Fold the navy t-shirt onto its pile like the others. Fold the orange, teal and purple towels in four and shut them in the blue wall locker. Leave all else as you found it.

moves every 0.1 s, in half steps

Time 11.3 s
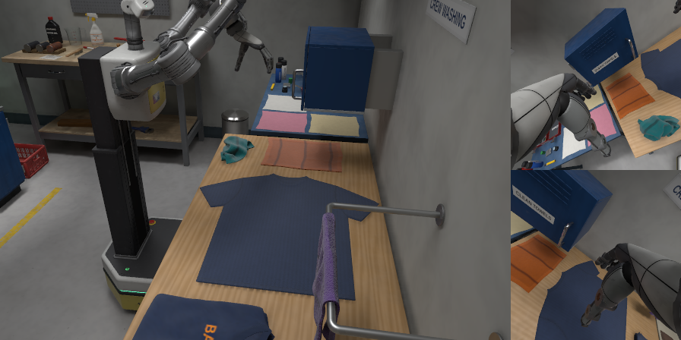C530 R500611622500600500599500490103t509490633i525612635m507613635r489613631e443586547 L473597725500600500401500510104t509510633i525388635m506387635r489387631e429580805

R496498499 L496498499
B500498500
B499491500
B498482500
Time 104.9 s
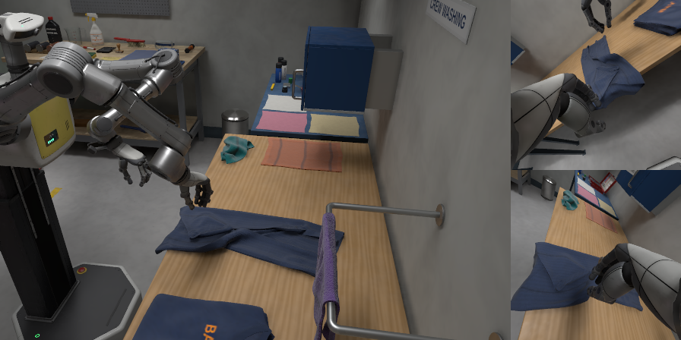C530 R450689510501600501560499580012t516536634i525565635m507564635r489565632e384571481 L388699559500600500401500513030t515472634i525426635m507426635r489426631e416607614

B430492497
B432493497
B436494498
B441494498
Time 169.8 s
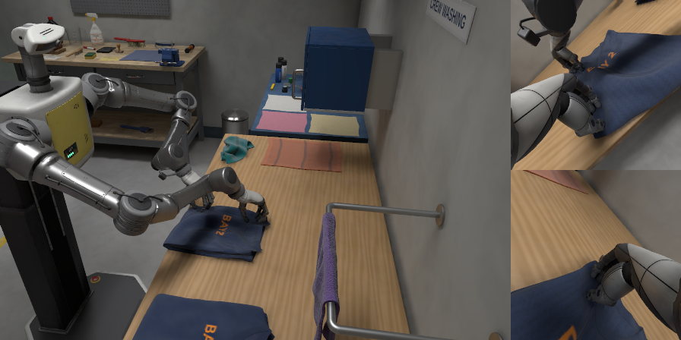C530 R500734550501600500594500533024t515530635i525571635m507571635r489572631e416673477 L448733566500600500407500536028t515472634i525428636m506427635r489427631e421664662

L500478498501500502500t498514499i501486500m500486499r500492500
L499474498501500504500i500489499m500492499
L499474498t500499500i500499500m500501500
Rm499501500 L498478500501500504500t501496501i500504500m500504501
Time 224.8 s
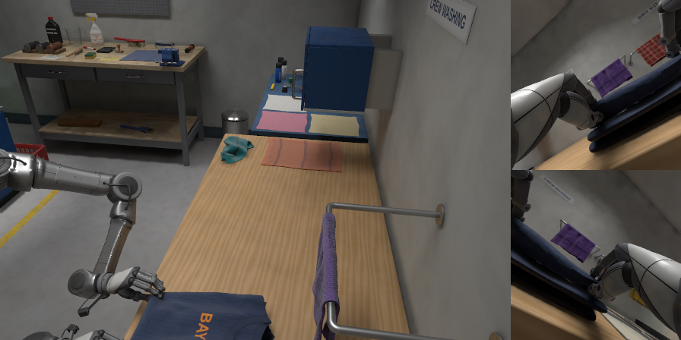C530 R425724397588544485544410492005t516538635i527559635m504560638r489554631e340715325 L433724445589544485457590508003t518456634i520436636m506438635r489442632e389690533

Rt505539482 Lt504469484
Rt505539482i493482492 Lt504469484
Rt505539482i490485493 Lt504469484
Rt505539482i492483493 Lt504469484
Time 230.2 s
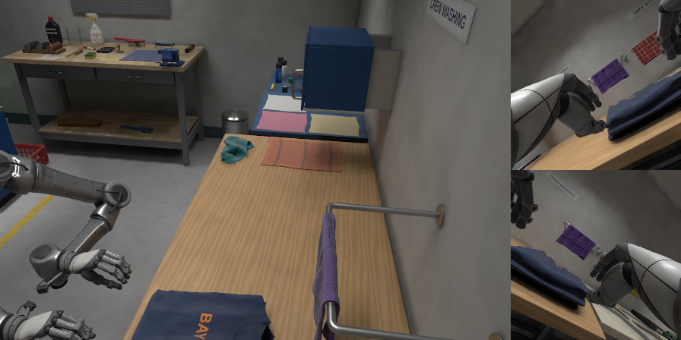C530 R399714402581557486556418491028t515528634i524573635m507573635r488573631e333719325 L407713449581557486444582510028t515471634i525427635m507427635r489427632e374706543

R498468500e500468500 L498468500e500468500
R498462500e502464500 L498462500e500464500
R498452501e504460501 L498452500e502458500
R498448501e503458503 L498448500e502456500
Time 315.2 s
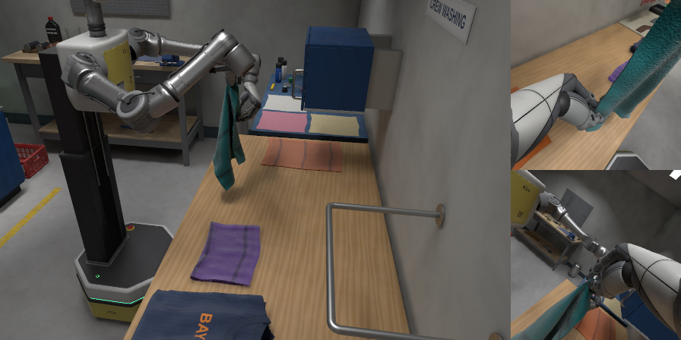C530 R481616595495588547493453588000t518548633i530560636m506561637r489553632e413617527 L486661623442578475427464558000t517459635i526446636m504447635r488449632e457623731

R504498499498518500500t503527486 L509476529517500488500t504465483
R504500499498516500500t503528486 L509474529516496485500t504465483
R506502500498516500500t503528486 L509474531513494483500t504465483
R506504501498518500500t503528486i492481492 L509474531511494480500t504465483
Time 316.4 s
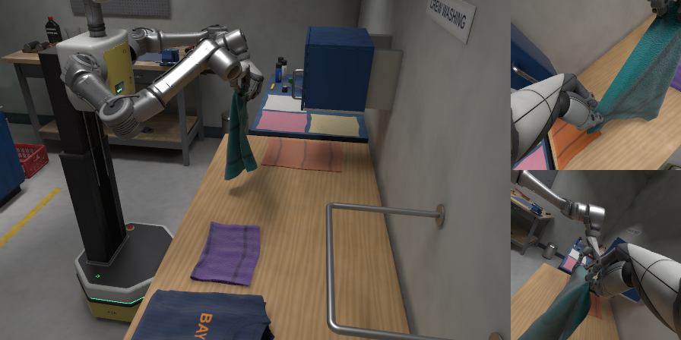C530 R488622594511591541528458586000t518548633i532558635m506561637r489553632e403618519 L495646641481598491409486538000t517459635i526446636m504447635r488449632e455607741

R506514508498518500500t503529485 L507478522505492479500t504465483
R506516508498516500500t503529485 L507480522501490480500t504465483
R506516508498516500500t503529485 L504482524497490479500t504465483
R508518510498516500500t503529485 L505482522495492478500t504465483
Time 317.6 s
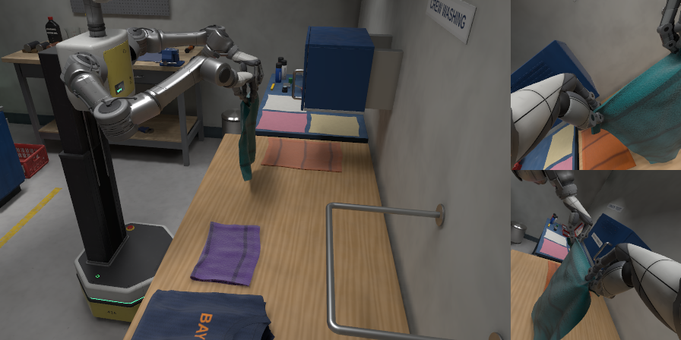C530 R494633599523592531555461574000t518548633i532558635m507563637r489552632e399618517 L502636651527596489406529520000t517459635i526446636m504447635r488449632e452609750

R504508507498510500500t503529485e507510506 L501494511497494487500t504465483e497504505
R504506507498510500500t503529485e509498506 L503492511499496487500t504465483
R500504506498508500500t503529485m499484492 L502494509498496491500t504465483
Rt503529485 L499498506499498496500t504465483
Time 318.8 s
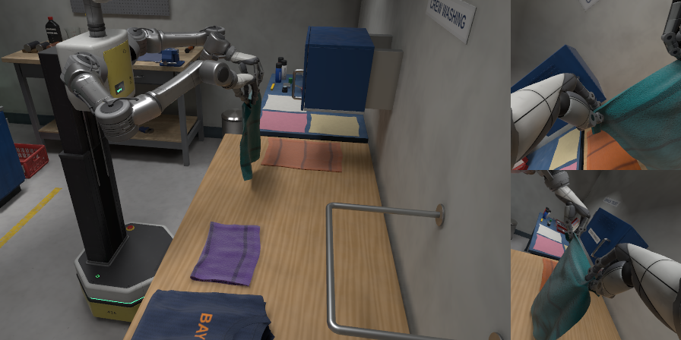C530 R496635601525592529560462570000t518548633i532558635m506563638r489552632e400619517 L503635653536593489409537516000t517459635i526446636m504447635r488449632e451610751

Rt503529485 Lt504465483
Rt503529485 Lt504465483
Rt503529485 Lt504465483
Rt503529485 Lt504465483
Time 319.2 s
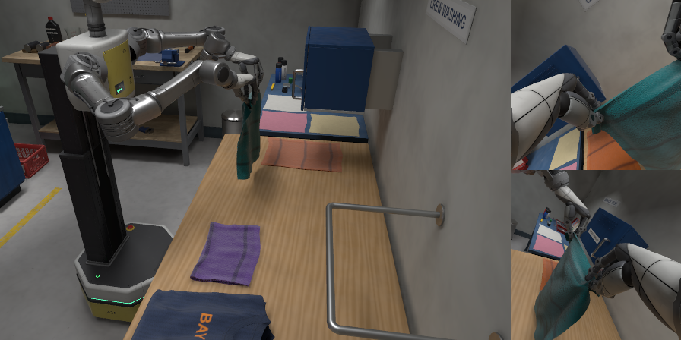C530 R496635601525592529560462570000t518548633i532558635m506563638r489552632e400619517 L503635653536593489409537516000t517459635i526446636m504447635r488449632e451610751

Rt503529485 Lt504465483
Rt503529485 Lt504465483
Rt503529485 Lt504465483
Rt503529485 Lt504465483
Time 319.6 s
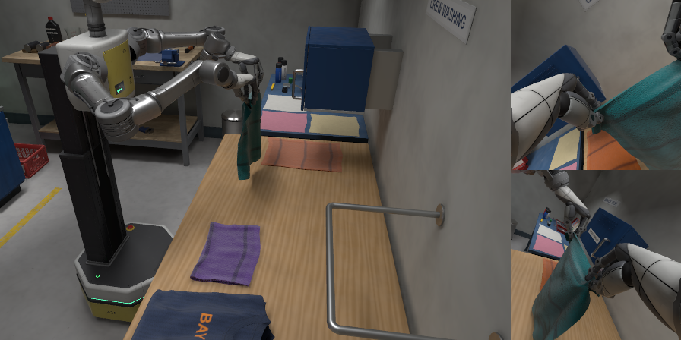C530 R496635601525592529560462570000t518548633i532558635m506563638r489552632e400619517 L503635653536593489409537516000t517459635i526446636m504447635r488449632e451610751

Rt503529485 Lt504465483
Rt503529485 Lt504465483
Rt503529485 Lt504465483
Rt503529485 Lt504465483
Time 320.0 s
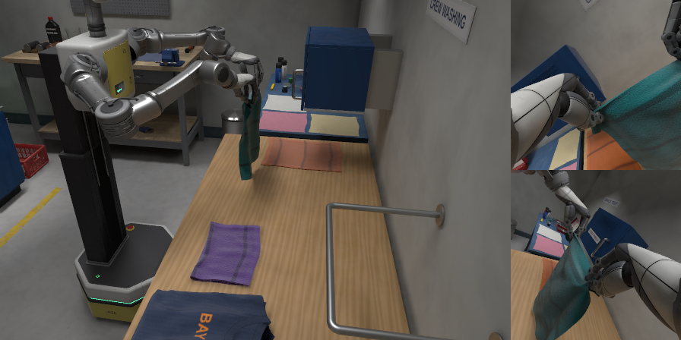C530 R496635601525592529560462570000t518548633i532558635m506563638r489552632e400619517 L503635653536593489409537516000t517459635i526446636m504447635r488449632e451610751

Rt503529485 Lt504465483
Rt503529485 Lt504465483
Rt503529485 Lt504465483
Rt503529485 Lt504465483
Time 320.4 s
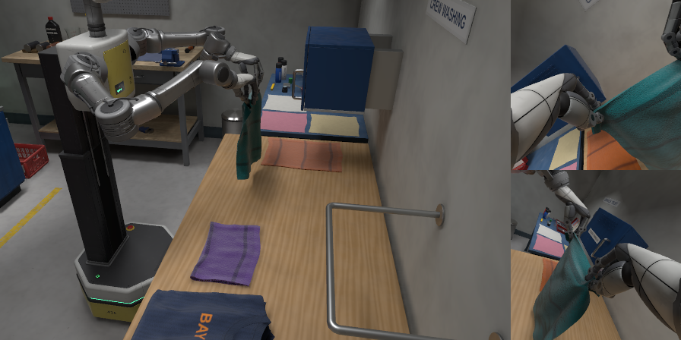C530 R496635601525592529560462570000t518548633i532558635m506563638r489552632e400619517 L503635653536593489409537516000t517459635i526446636m504447635r488449632e451610751

Rt503529485 Lt504465483
Rt503529485 Lt504465483
Rt503529485 Lt504465483
Rt503529485 Lt504465483
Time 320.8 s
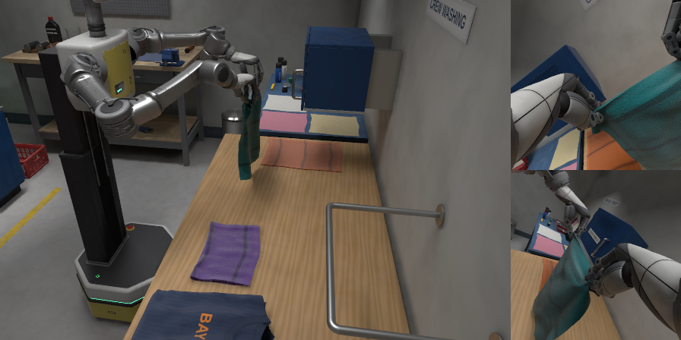C530 R496635601525592529560462570000t518548633i532558635m506563638r489552632e400619517 L503635653536593489409537516000t517459635i526446636m504447635r488449632e451610751

Rt503529485 Lt504465483
Rt503529485 Lt504465483
Rt503529485 Lt504465483
Rt503529485 Lt504465483
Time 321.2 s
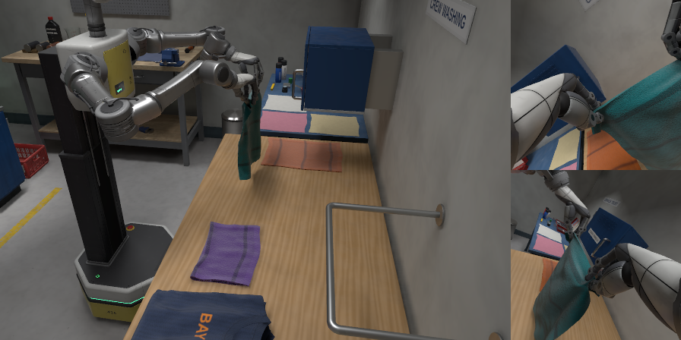C530 R496635601525592529560462570000t518548633i532558635m506563638r489552632e400619517 L503635653536593489409537516000t517459635i526446636m504447635r488449632e451610751

Rt503529485 Lt504465483
Rt503529485 Lt504465483
Rt503529485 Lt504465483
Rt503529485 Lt504465483
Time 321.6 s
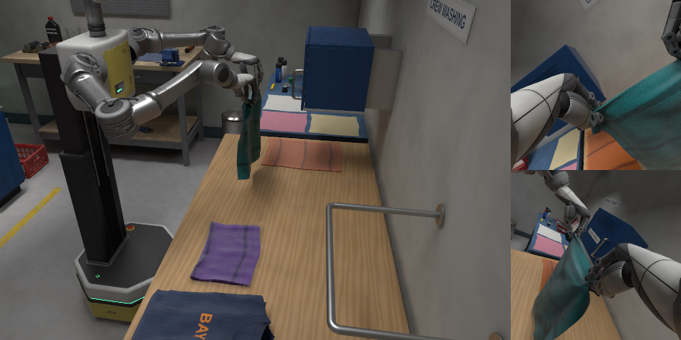C530 R496635601525592529560462570000t518548633i532558635m506563638r489552632e400619517 L503635653536593489409537516000t517459635i526446636m504447635r488449632e451610751

Rt503529485 Lt504465483
Rt503529485 Lt504465483
Rt503529485 Lt504465483
Rt503529485 Lt504465483
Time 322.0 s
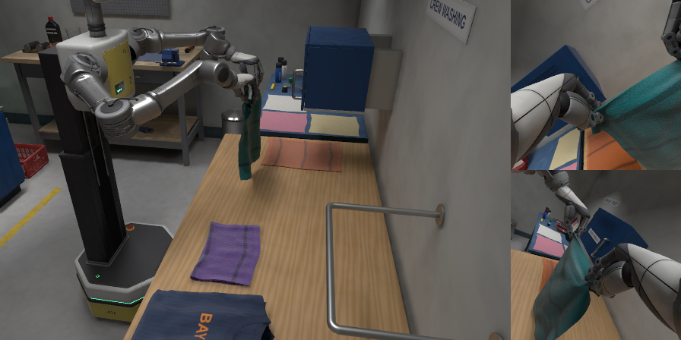C530 R496635601525592529560462570000t518548633i532558635m506563638r489552632e400619517 L503635653536593489409537516000t517459635i526446636m504447635r488449632e451610751

Rt503529485 Lt504465483
Rt503529485 Lt504465483
Rt503529485 Lt504465483
Rt503529485 Lt504465483
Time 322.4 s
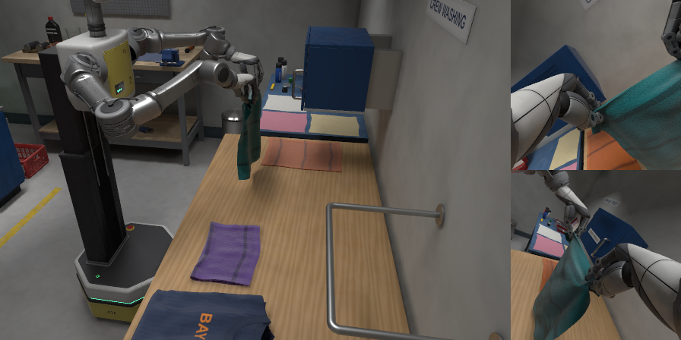C530 R496635601525592529560462570000t518548633i532558635m506563638r489552632e400619517 L503635653536593489409537516000t517459635i526446636m504447635r488449632e451610751

Rt503529485 Lt504465483
Rt503529485 Lt504465483
Rt503529485 Lt504465483 B501493500
Rt503529485 Lt504465483 B504480501
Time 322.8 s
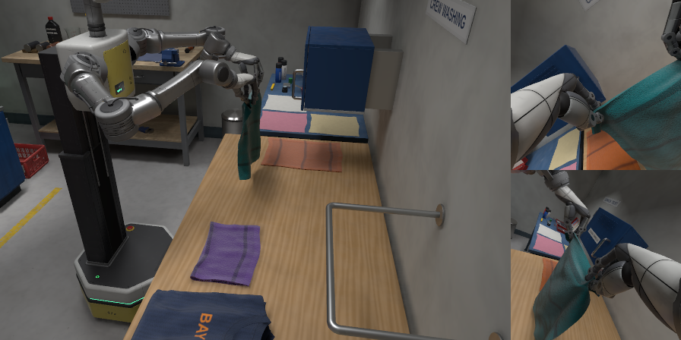C530 R496635600525593528560462570000t518548633i532558635m506563638r489552632e400619516 L503635652536593488409538516000t517459635i526446636m504447635r488449632e451610750

Rt503529485 Lt504465483 B507465503
Rt503529485 Lt504465483 B510454503
Rt503529485 Lt504465483 B511448503
R499500489t503529485 Lt504465483 B510449502
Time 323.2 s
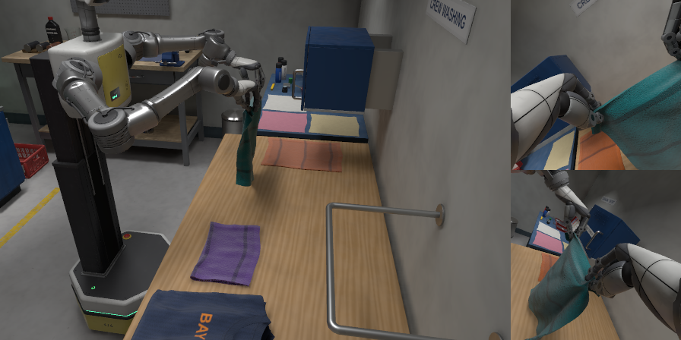C530 R497635579525592529560462571000t518548633i532558635m506563638r489552632e402619498 L505636631536593489409537515000t517459635i526446636m504447635r488449632e452610733

Rt503529485 Lt504465483 B509456502
Rt503529485 Lt504465483 B506470502
Rt503529485 Lt504465483 B503486501
Rt503529485 Lt504465483
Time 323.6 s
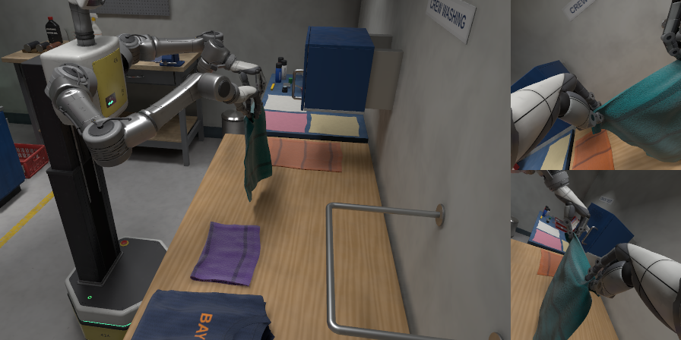C530 R498635568525592530559461571000t518548633i532558635m506563638r489552632e404619485 L505635621536593489409537515000t517459635i526446636m504447635r488449632e451610720

Rt503529485 Lt504465483
Rt503529485 Lt504465483
Rt503529485 Lt504465483
Rt503529485 Lt504465483
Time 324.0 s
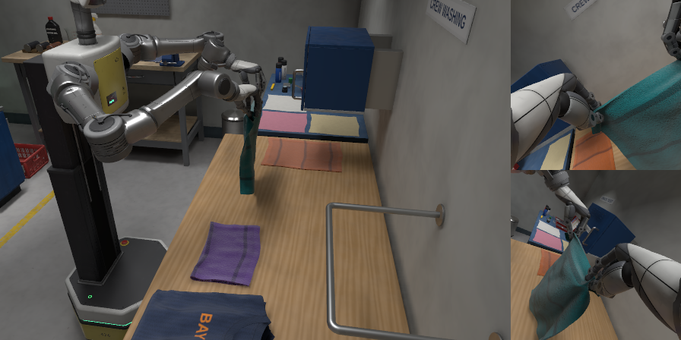C530 R498635570525592529559462571000t518548633i532558635m506563638r489552632e403619485 L505635623536593489408537515000t517459635i526446636m504447635r488449632e452610720

Rt503529485 Lt504465483
Rt503529485 Lt504465483
Rt503529485 Lt504465483
Rt503529485 Lt504465483
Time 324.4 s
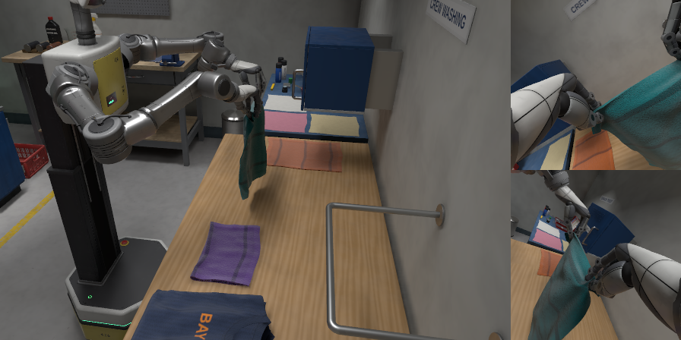C530 R498635570525592529559462571000t518548633i532558635m506563638r489552632e403619485 L505635622536593489408538515000t517459635i526446636m504447635r488449632e452610720

R498498501500500500500t503529485 L498498501t504465483
Rt503529485 Lt504465483
Rt503529485 Lt504465483
Rt503529485 Lt504465483
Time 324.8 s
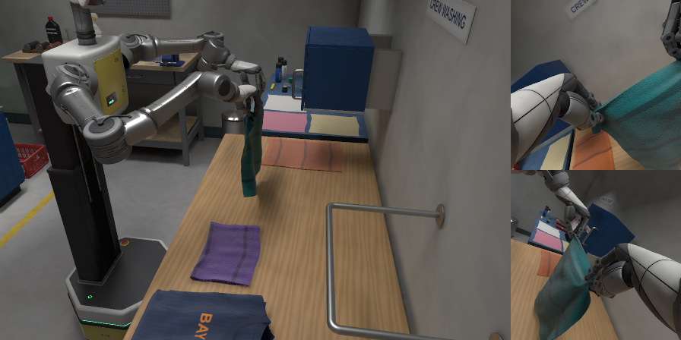C530 R498635570525592529559461571000t518548633i532558635m506563638r489552632e403619485 L505635622536593489408537515000t517459635i526446636m504447635r488449632e452610720

Rt503529485 Lt504465483
R500498500t503529485 L501498502t504465483
R511498499t503529485 L510498500t504465483
R526498496t503529485 L525498498t504465483
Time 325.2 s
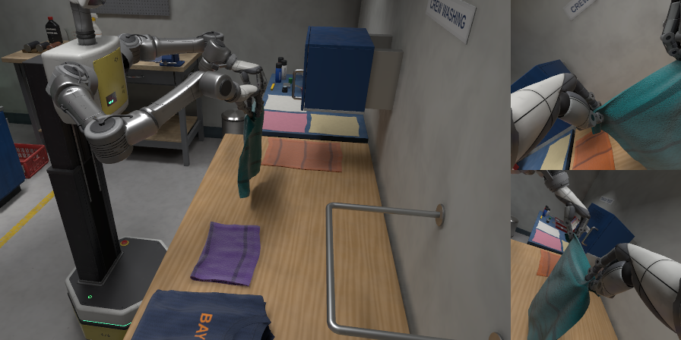C530 R500635570525592530559461571000t518548633i532558635m506563637r489552632e404619485 L507635622536593489408537515000t517459635i526446636m504447635r488449632e452611719

R548500491t503529485 L547498493t504465483
R563500489t503529485 L564500491t504465483
R573502489t503529485 L575502490t504465483e511502474
R575504490498502500500t503529485 L575502490t504465483e511498472
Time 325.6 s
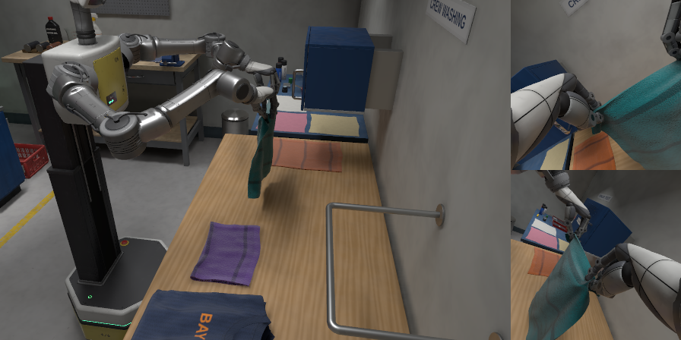C530 R514636568524592530559462571000t518548633i532558635m506563637r489552632e412619492 L521636619536593489408537515000t517459635i526446636m504447635r488449632e454611715

R568504490t503529485 L568504490t504465483
R558506490t503529485 L560506492t504465483
R550506490t503529485 L551506492t504465483
R543510492t503529485 L545508495499502498500t504465483
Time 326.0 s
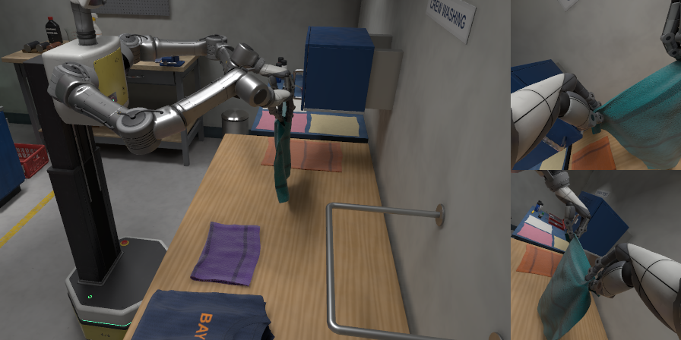C530 R527638566525592529559462571000t518548633i532558635m506563637r489552632e420620500 L534638617536593489408537515000t517459635i526446636m504447635r488449632e456612709

R537510493498502500500t503529485 L538510495t504465483
R532512496t503529485 L532512496t504465483
R525512498t503529485 L526512496t504465483
R519514497t503529485 L521512499t504465483
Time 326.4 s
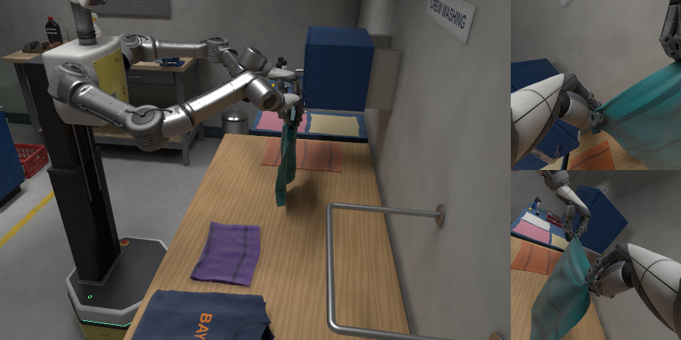C530 R534641565524593529560462571000t518548633i532558635m506563637r489552632e425620506 L541641616536593489409538516000t517459635i526446636m504447635r488449632e457614705

R513514497500502500500t503529485 L515514498t504465483e504506484
R509514498t503529485 L511516499t504465483
R504514499t503529485 L506516500500502500500t504465483
R498518500498502500500t503529485 L498518501t504465483
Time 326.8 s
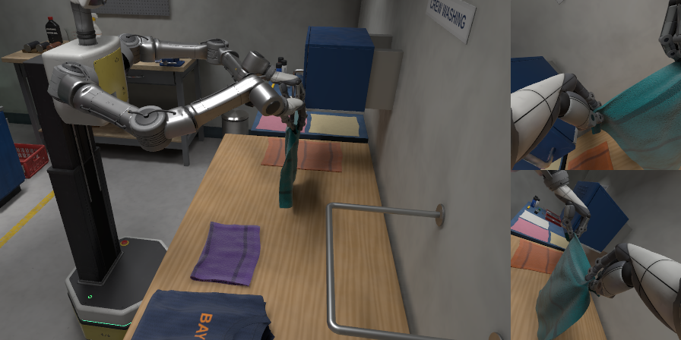C530 R536645564524593529560462570000t518548633i532558635m506563637r489552632e426622509 L543645616536593489409538516000t517459635i526446636m504447635r488449632e457615704

R487520501t503529485 L487520503499500498500t504465483
R474522504t503529485e489512487 L476524504t504465483
R462528505t503529485 L463528507499500498500t504465483
R455530505t503529485 L454530509499500496500t504465483
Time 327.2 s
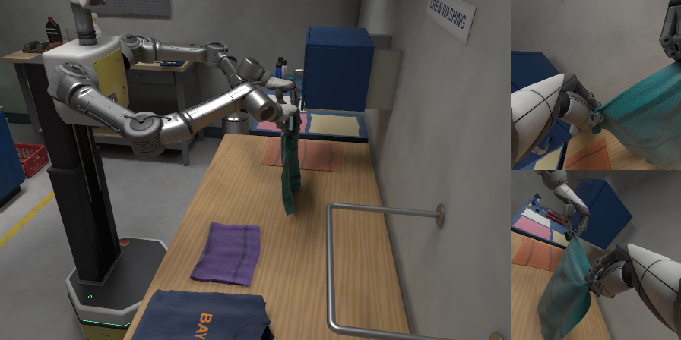C530 R531651565525593528561463570000t518548633i532558635m506563637r489552632e423624504 L538651617538592488410540516000t517459635i526446636m504447635r488449632e456620707

R455528507500500502500t503529485 L455530507t504465483
R457528506t503529485 L459528508500500498500t504465483e489522518
R457528506t503529485 L461526507499500498500t504465483e490522516
R459526506498500501500t503529485 L461526507499500496500t504465483e490522514
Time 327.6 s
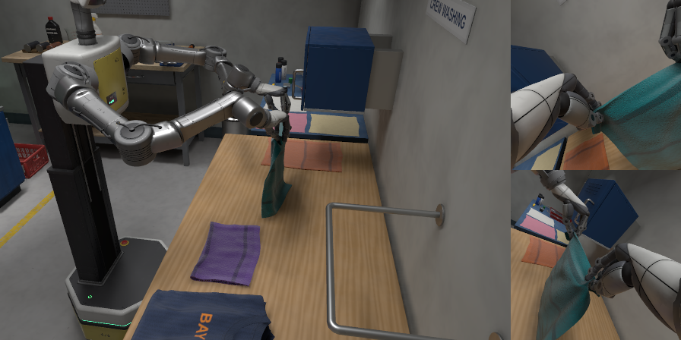C530 R522657566524593527561463570000t518548633i532558635m506563637r489552632e417629499 L530657618541590487411542515000t517459635i526446636m504447635r488449632e454625711

R457524506t503529485 L459526508t504465483
R457524506t503529485 L457522508499500498500t504465483
R457524506t503529485 L457524508499500498500t504465483
R457524508t503529485 L459524506501502496500t504465483
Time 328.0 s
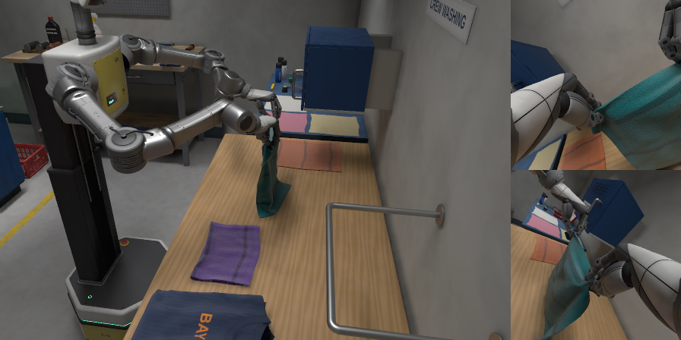C530 R514662568524593527561464571000t518548633i532558635m506563637r489552632e411632494 L521662619543589487412545515000t517459635i526446636m504447635r488449632e451631715

R457522506500500502500t503529485 L459524508501500496500t504465483
R457524506t503529485 L457524508499500498500t504465483
R457524508t503529485 L457522508499500498500t504465483e489518512
R457522508498500501500t503529485 L459524508t504465483
